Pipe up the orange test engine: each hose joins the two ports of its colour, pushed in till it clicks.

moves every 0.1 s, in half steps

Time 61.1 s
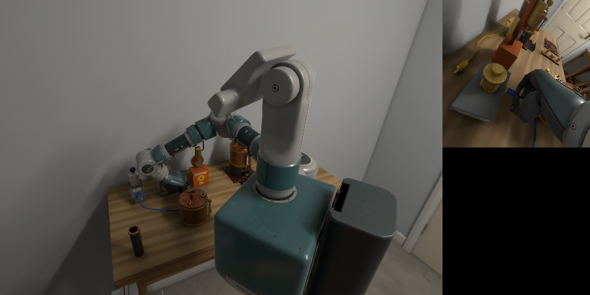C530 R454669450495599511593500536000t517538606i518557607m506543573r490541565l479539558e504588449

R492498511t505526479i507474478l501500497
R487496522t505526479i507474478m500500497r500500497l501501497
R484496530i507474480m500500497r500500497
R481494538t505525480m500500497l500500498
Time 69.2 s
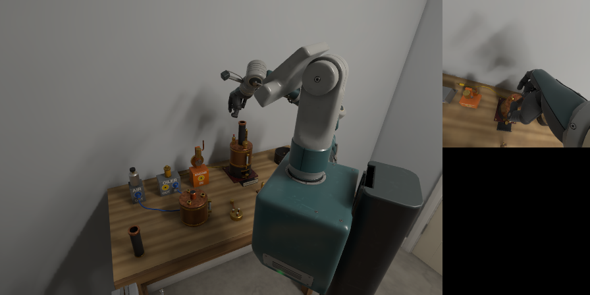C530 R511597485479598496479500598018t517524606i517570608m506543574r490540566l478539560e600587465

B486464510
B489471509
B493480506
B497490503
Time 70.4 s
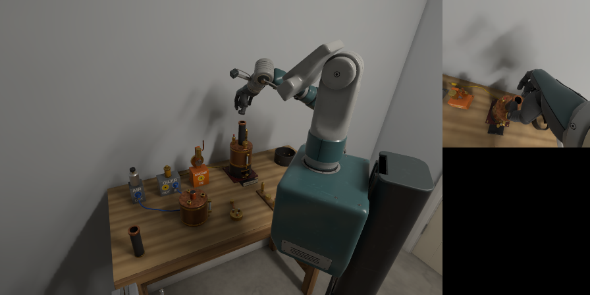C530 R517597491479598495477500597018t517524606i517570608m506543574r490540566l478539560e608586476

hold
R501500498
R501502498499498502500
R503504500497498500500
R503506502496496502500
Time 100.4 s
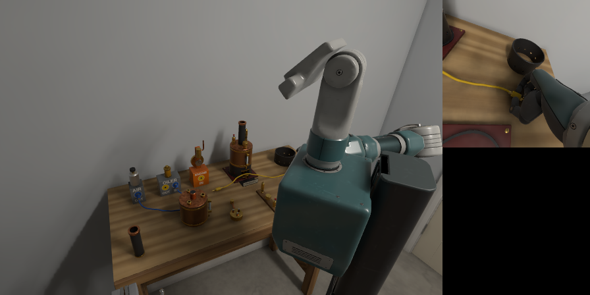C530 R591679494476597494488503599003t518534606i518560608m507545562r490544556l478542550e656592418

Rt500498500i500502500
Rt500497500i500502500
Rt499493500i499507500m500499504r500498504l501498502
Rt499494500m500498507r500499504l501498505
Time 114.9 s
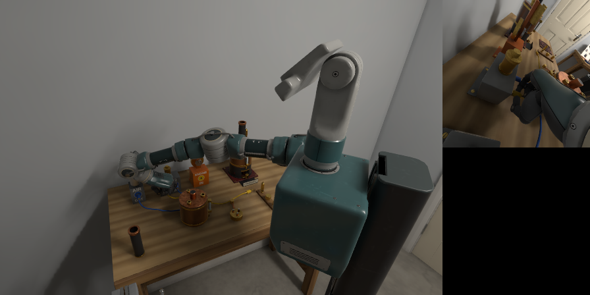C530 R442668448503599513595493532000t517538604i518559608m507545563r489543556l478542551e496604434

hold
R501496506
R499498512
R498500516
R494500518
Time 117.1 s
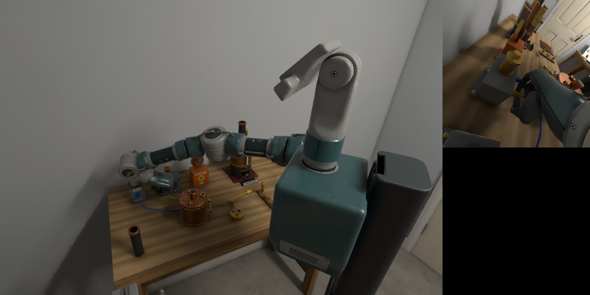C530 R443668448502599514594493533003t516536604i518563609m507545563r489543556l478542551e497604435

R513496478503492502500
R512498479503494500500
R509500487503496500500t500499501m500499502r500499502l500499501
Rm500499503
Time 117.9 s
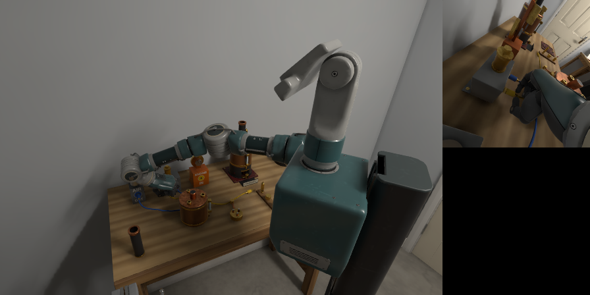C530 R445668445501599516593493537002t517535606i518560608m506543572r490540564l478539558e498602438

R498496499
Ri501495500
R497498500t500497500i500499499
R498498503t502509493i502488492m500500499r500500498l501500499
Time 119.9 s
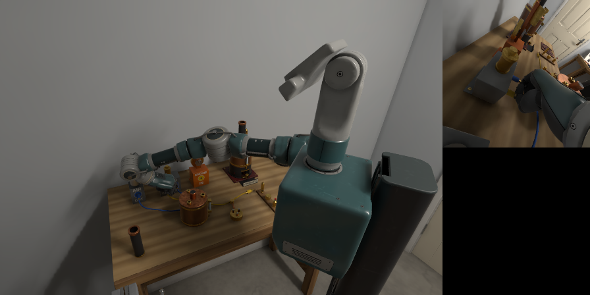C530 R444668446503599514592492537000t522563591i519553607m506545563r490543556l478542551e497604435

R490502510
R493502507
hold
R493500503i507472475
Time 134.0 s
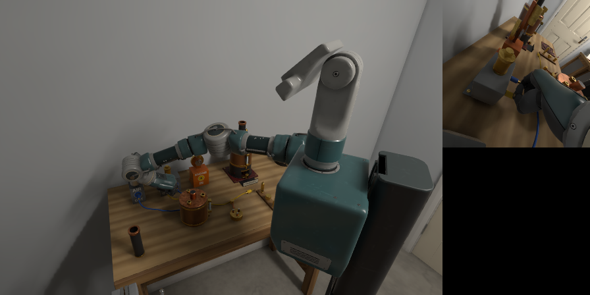C530 R445668446501599517593493537000t524560592i520549607m506545564r490542557l478541552e498602438

R499496492t495467515i498517500m500499506r500499506
Rt495468514i497520501m500499508r500499505
Rt496476510i498513500l500500502
Rt497490502i499504500r500500502
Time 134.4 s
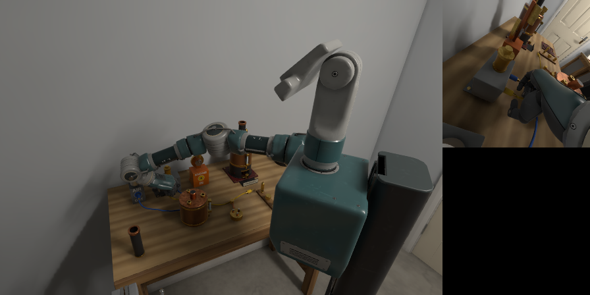C530 R444668445501599517592493538013t518528606i517569608m506543573r490541563l479540557e498601438

Rt499497500m500500502r500500502l500500502
R502492497
R502482494r500500502e498482496
R502464487l500500501e497470498
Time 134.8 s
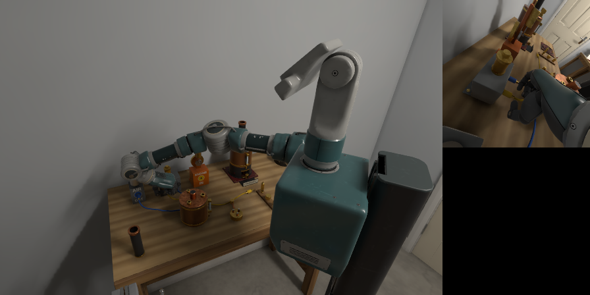C530 R445665445501599517593493537015t517526606i517568608m506543574r490541565l478540558e498599438

R506450482502502501500r500499501e499458502
R523444485502510501500l500499501
R545442492500518503500e522440535
R567448503502526504500e537428548
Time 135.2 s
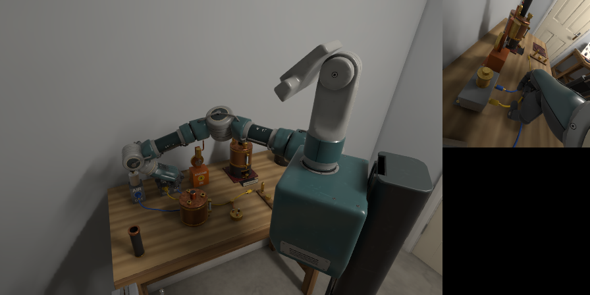C530 R451654443500598518596495529015t517526606i517568608m506543574r490540566l478539559e501588443

R585454511504534505500l501500500e554436563
R596464514504536505500e564436562
R598472513505538503500e563450557
R599484509505538503500e569470559
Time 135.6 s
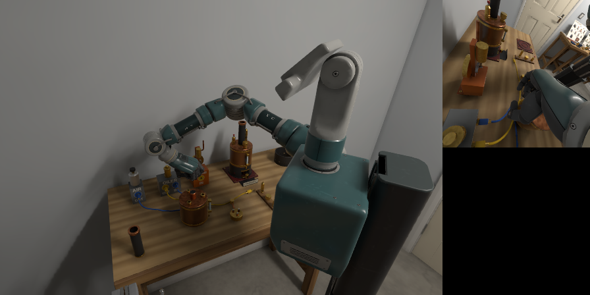C530 R472647447501598521600498502015t517526606i517568608m506543574r490540566l479539559e514574456

R602498508505538503500e573484559
R603506510506538502500
R605510508506538502500
R603516507506538502500
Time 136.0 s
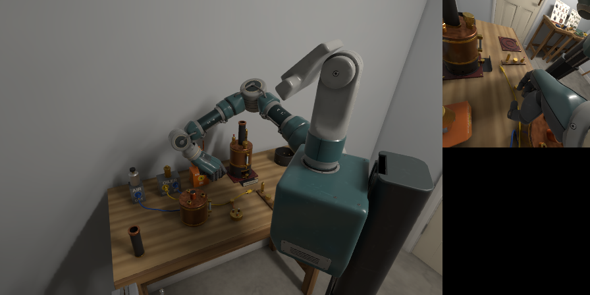C530 R494649449505597525597502475015t517526606i517568608m506543574r490540566l479539559e531571469

R599522509506538502500
R593532507506538502500
R590542508507536500500
R586548507507536500500e578534531
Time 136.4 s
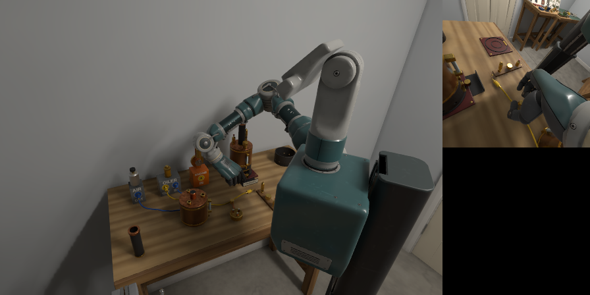C530 R515657452511596527586505449015t517526606i517568608m506543574r490540566l479539559e549574477

R579548507507534500500e578554528
R558536504506526499500e564544521
R538522502503516500500
R517510500
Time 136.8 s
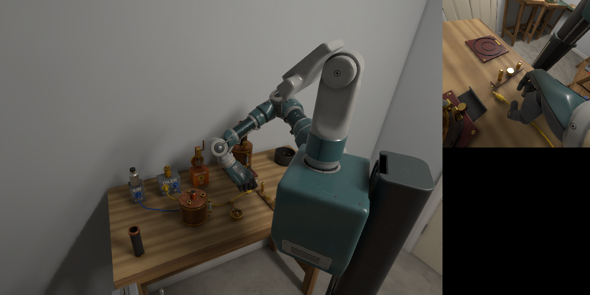C530 R526664453515595528576507436015t517526606i517568608m506543574r490540566l479539559e562582482

hold
R500500497500500500500
hold
R501500498
R503508502
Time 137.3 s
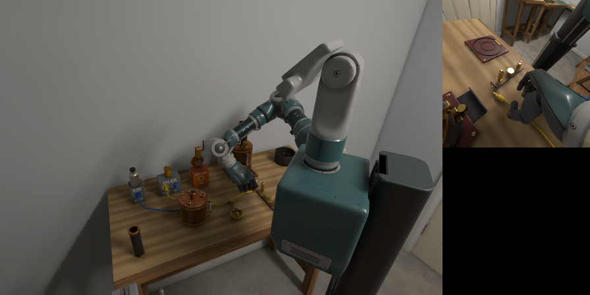C530 R526664453515595528576507436015t517526606i517568608m506543574r490540566l479539559e562583482

R508520506e512522504
R514536512e518536506
R517548517
R516546519
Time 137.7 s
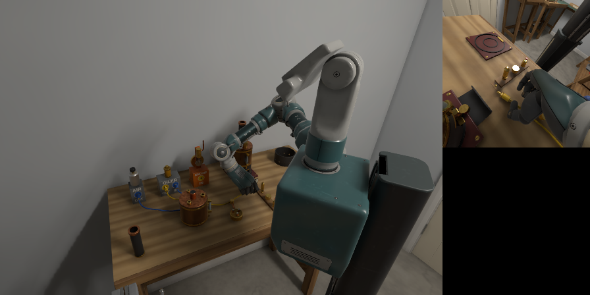C530 R528671456515595528576507436015t517526606i517568608m506543574r490540566l479539559e565588483

R513540516
R507530510
R505522503
R503516500e506518502
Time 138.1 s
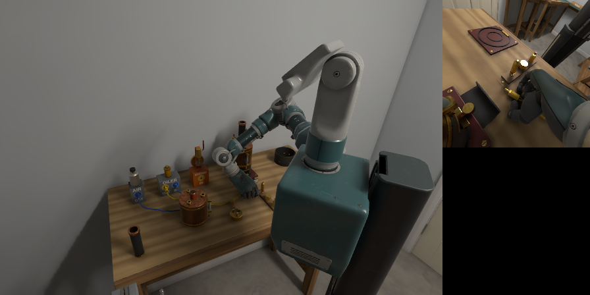C530 R530679459515595528576507436015t517526606i517568608m506543574r490540566l479539559e565591483

R501510498e508518503
Ri500500501e506510502
hold
Ri500501502
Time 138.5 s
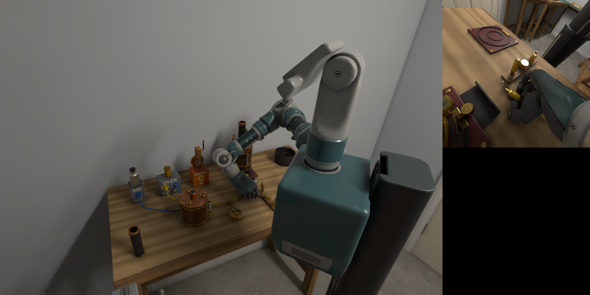C530 R530679459516595527576506436015t517526606i518567606m506543574r490540566l479539559e566593483

Ri499501503
R500504500t500503500i499499502
R500500500t500505500i500497502
R500498500i500496501
R500498500t500503500i500496501
Rt500502500i500496500
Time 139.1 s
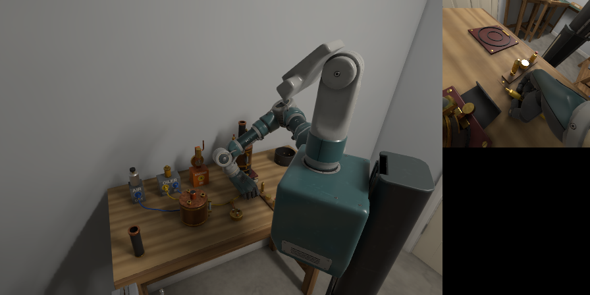C530 R530679459515595528576506436008t517530606i518564607m506543574r490540566l479539559e566593483

Ri500495500
Rt500502500i501495500
Rt500503500i500495500
Rt500501500i500500501
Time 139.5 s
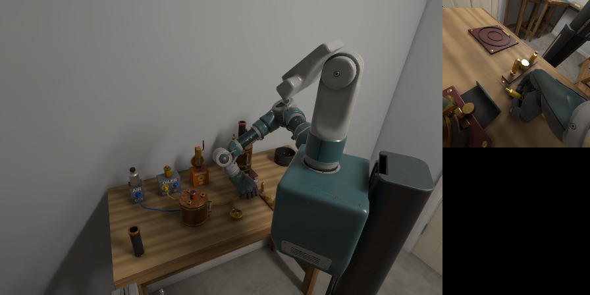C530 R530679459515595528576507436004t517533607i518559608m506543574r490540566l479539559e567593483

Rt501510494i502490494m500500498r500500499l500500499
Rt503521487i505481486m500500497r500500497l500500497
R500494497t504527481i506475479m500500497
R498486496t504525483i506476481m500500497r500500497l501500497
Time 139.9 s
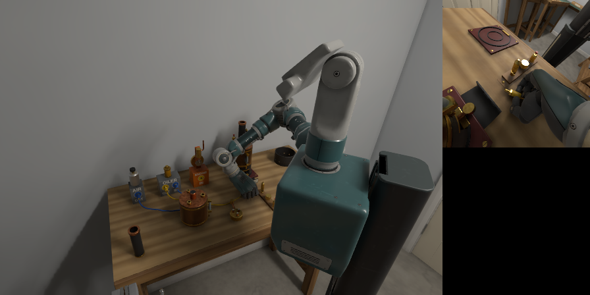C530 R530679459515595528576507436000t517536604i519558606m506543572r490540563l479539557e567593483

R487474494500492500500t504526483i506474481m500500497r500500497
R474462489500482500500t503522487i505477484m500500497r500500497l501501498
R457452482498470499500t503518490i504479487m500500497r500500497l500500498
R443450480500460497500t503514492i504482489m500500497r500500497l500500498
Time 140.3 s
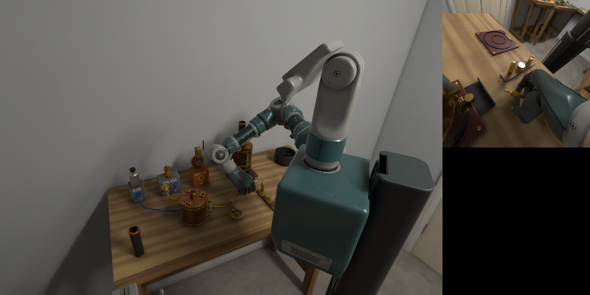C530 R525671457512595529584506446000t517537605i519558608m506543568r491540560l479540554e562590482

R435458481500456497500t502510495i502486492m500500497l500500498
R433472487500454497500i503486491m500500497r499501497l500501498
R437488495500454497500
R440500502500454497500m500501498l500501499
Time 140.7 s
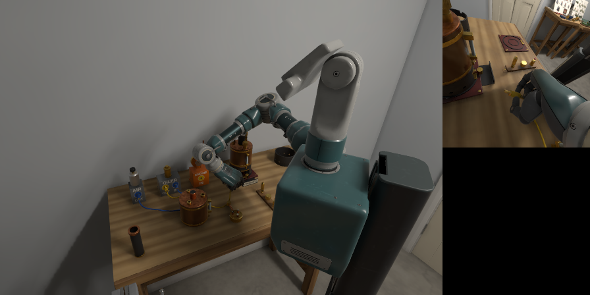C530 R510665455504595531597504477000t517535605i518558608m506544564r490540557l479540552e546587479

R439506506498454499500r500502499l500501499
R438510505500454500500
R438510505501454498500t503513494i503485491m500501499e449496476
R439510506501454498500t503515492i504484489r500501500
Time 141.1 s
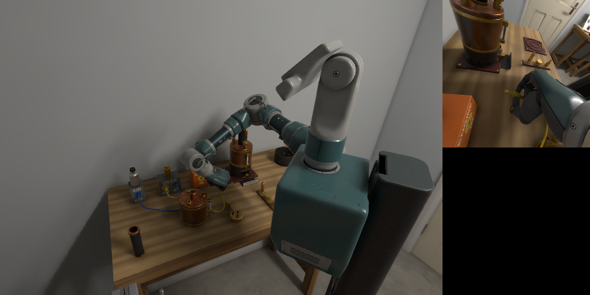C530 R498666457496595530600502507001t517535605i518558608m506545563r490542556l478541551e535587474

R441508507501456498500t503518490i504481487
R448508507501460498500t504521488i505479484
R460506504500470500500t504522487i505478483
R474504501502480501500
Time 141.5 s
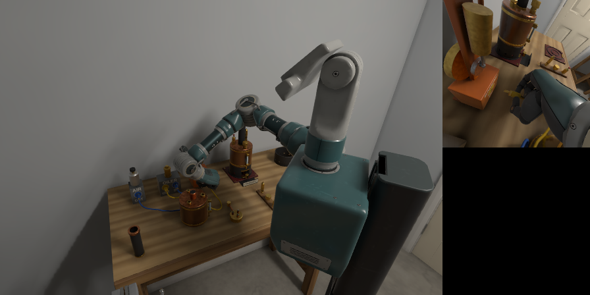C530 R485668459488595528592500540001t517535605i519557607m506545562r490543556l478541551e528587470

R488500499502490501500t505523486
Ri505478482
R500498497
hold
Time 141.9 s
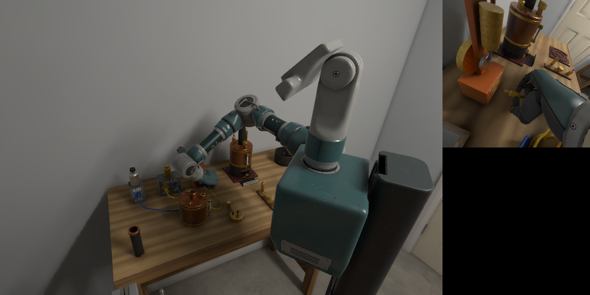C530 R483669459486595528590500544001t517536605i519557607m506545562r490543556l478541551e527587469

hold
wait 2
R499502504500504500500
R499504512500506500500
R497504515502508501500
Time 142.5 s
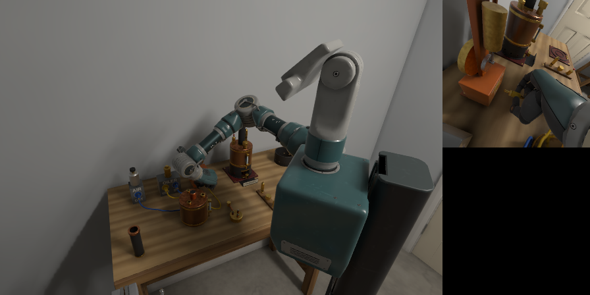C530 R483669460487595528591500542001t517536605i519557607m506545562r490543556l478541551e527587470

R497504515502508501500
R496502512
R496500509
R495498507
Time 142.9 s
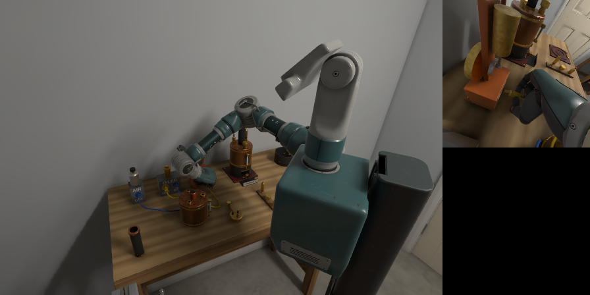C530 R481670464488595529592500538001t517536605i519557607m506545562r490543556l478541551e527588470

R498498503
R497494500
R494490501
R493488500t505524485i506477481
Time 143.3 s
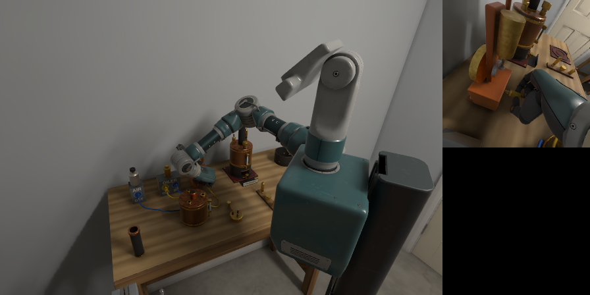C530 R481669464488595529592500538001t517536605i519557607m506545562r490543556l478541551e527587470

R493488500t506526482i507475478
R496494499t505524485i506477481
R499500502t506526483i507474478
R499504504
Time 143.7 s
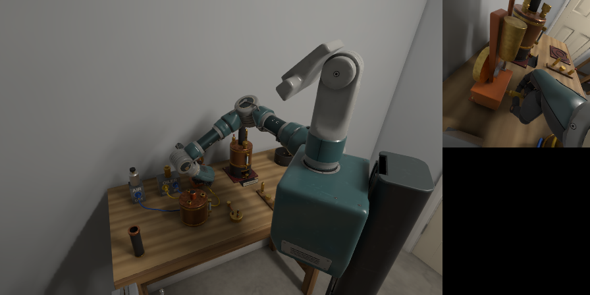C530 R480668465488595529592500538001t517536605i518557607m506545562r490543556l478541551e527587469

R501504506
hold
hold
R497500508
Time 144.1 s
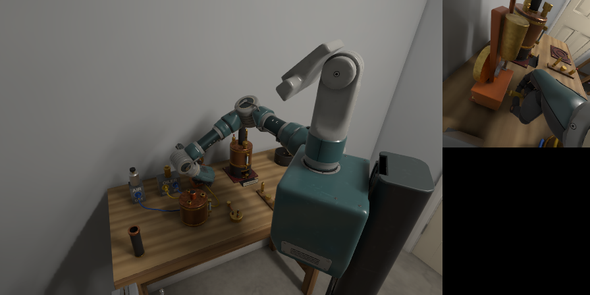C530 R480669465487595529592500539000t517536605i518557607m506545562r490543556l478541551e527587470

R495498511
R494498513
R494496513
R497498508
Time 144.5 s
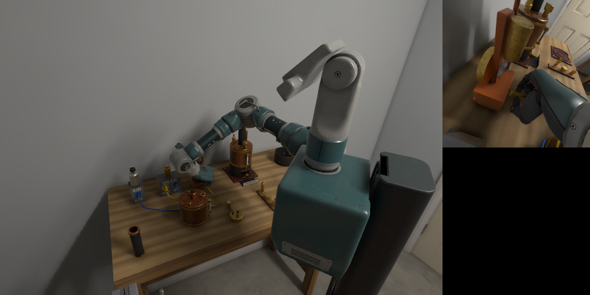C530 R480669466488595529592500539000t516536605i518558607m506545562r490543556l478541551e527588470

R500500500
hold
hold
hold
